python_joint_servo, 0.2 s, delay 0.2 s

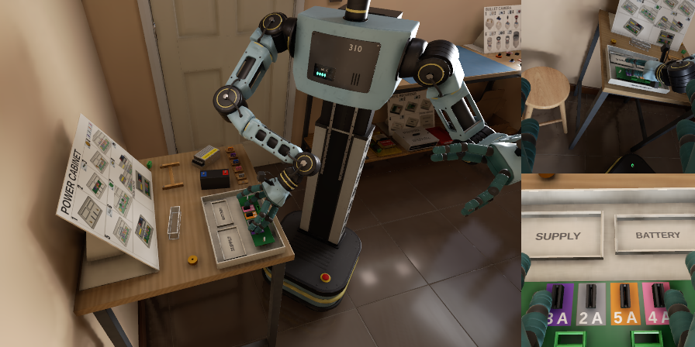R joints 54 12 -95 90 15 -107 -146, 468 -85 48, 55 -50 -67, -67 -74 0, 112, tips 19 -66 131, 19 66 131, -19 56 135, -19 -56 135. L joints -13 36 51 119 -73 96 -117, 376 356 312, 51 -75 -42, -68 -65 35, 112, tips 19 66 131, 19 -66 131, -19 -66 131, -19 66 131. Torso joints 766. Base. Camera 1014 256 733, -67 -38 -64, -51 86 2
right.servo_j([0.940, 0.213, -1.663, 1.578, 0.257, -1.873, -2.554])
right.gripper.move(0.112)
right.move_thumb(0.019, -0.066, 0.131)
right.move_index(0.019, 0.066, 0.131)
right.move_middle(-0.019, 0.056, 0.135)
right.move_ring(-0.019, -0.056, 0.135)
left.servo_j([-0.231, 0.621, 0.891, 2.072, -1.276, 1.681, -2.035])
left.gripper.move(0.112)
left.move_thumb(0.019, 0.066, 0.131)
left.move_index(0.019, -0.066, 0.131)
left.move_middle(-0.019, -0.066, 0.131)
left.move_ring(-0.019, 0.066, 0.131)
torso.move(0.766)
base.move(0.000, 0.000, 0.000)

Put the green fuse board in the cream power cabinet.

right.servo_j([0.948, 0.216, -1.659, 1.593, 0.260, -1.888, -2.558])
right.move_middle(-0.019, 0.061, 0.133)
right.move_ring(-0.019, -0.063, 0.132)
left.servo_j([-0.232, 0.620, 0.893, 2.072, -1.275, 1.682, -2.035])
